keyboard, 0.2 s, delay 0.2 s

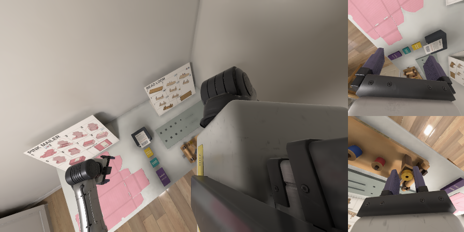R 184 864 49, 0 100 0, -25 0 -97, 34. L -337 647 -37, 0 100 0, 7 0 100, 94. Base. Head -86 69. Camera 976, 0 93 36, 100 0 0

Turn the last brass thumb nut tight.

R> q24
